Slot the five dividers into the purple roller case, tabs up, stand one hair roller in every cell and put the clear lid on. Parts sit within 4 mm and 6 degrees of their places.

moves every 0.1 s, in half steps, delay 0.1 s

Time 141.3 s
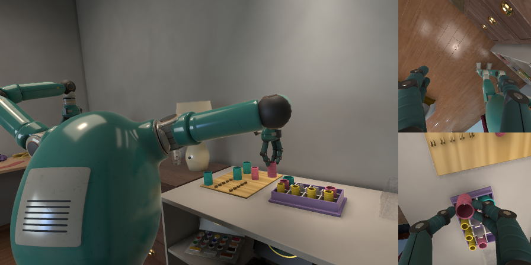C506 R576559482501600501586499552028t500476645i512521647m488521646e551506410 L341522544501600501599499483126t500575645i512426647m488426647e298478484

R594502439500562500500e493500485
R568506455501544498500e497498493
R541510473500526497500e498500496
R518516488498512499500
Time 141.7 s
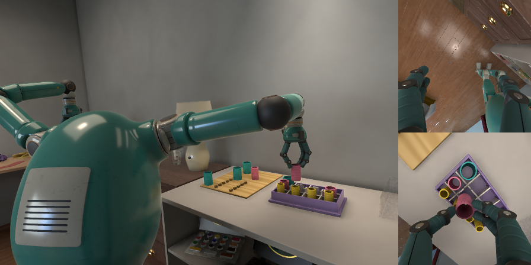C506 R591561473501600501598499520028t500476645i512521647m488521646e550506408 L341522544501600501599499483126t500575645i512426647m488426647e298478484

R507520497498504499500
R500516503
R499510502
hold
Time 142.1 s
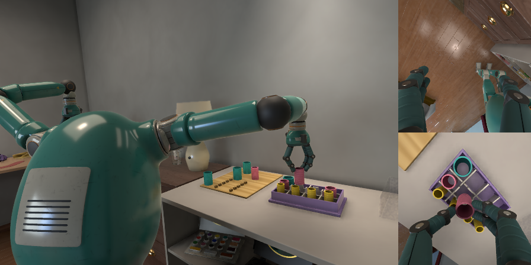C506 R592564472502600501598498518028t500476645i512521647m488521646e550506409 L341522544501600501599499483126t500575645i512426647m488426647e298478484

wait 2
R500500503
R499500504
R500504507
R500510510
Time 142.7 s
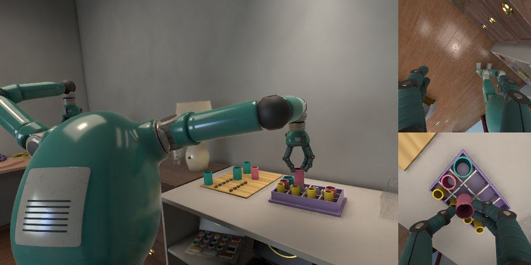C506 R592564473502600501598498518028t500476645i512521647m488521646e550506409 L341522544501600501599499483126t500575645i512426647m488426647e298478484

R500522507
R499532502
R501540498
R501544498
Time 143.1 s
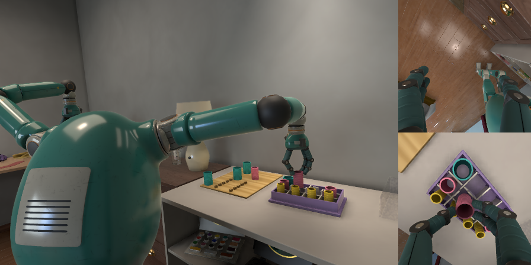C506 R592569474502600500598498518028t500476645i512521647m488521646e551506410 L341522544501600501599499483126t500575645i512426647m488426647e298478484

R500542500
R500536500e502508501
R500524500
R500512500
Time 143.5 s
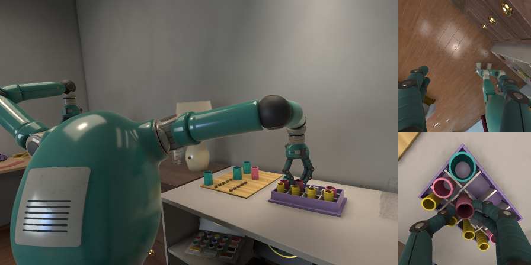C506 R592578474502600501598498518028t500476645i512521647m488521646e551507411 L341522544501600501599499483126t500575645i512426647m488426647e298478484

hold
R500502500
R500502500
hold
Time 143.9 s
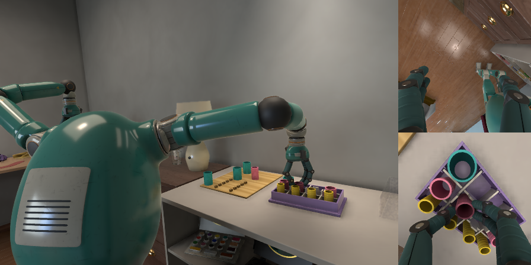C506 R592579474502600501598498518028t500476645i512521647m488521646e551507411 L341522544501600501599499483126t500575645i512426647m488426647e298478484

Rt500507498i500494498m500496499
Rt500502500i500498500m500498500
Rt500499500i500501500m500501500
Rt500498500i500502500m500502500
Rt500497500i500503500m500503500
Rt500496500i500504500m500504500
Ri500505500
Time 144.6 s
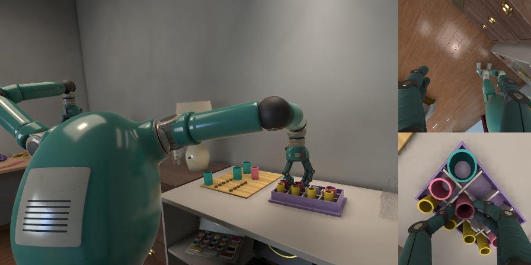C506 R592579474502600501598498518035t500472646i512524647m488525647e551507411 L341522544501600501599499483126t500575645i512426647m488426647e298478484

Rm500503500
hold
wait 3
R500498500
R500488500
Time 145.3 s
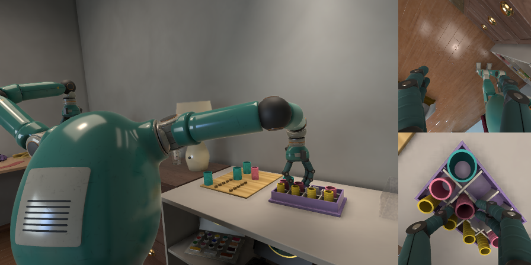C506 R592578474502600501598498518040t500471646i512528647m488528647e551507411 L341522544501600501599499483126t500575645i512426647m488426647e298478484

R498478499t500496500i500504500m500504500
R496470502t500495500i500506500m500506500
R490470507
R467480523
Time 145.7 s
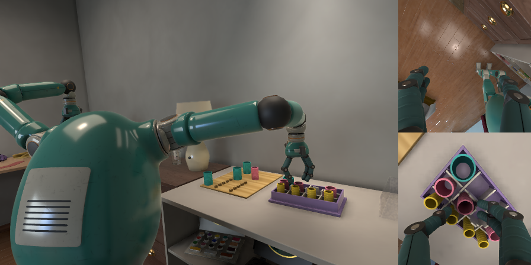C506 R591573475502600501598498518049t500466646i512533647m488532647e551506410 L341522544501600501599499483126t500575645i512426647m488426647e298478484

R441492539e504502508
R416498556t500499500e507502515
R402500566e510496524
R396500571e513490536
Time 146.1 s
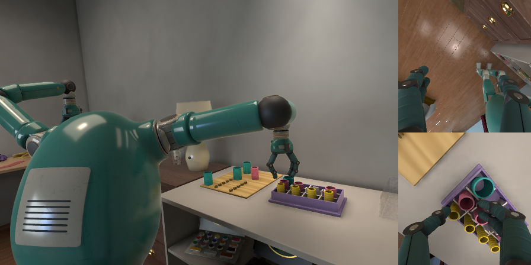C506 R574572485502600500598498518051t500466646i512534647m488533647e552505413 L341522544501600501599499483126t500575645i512426647m488426647e298478484

R396500571e517488546
R394502570e518488557
R394500570
R394500570
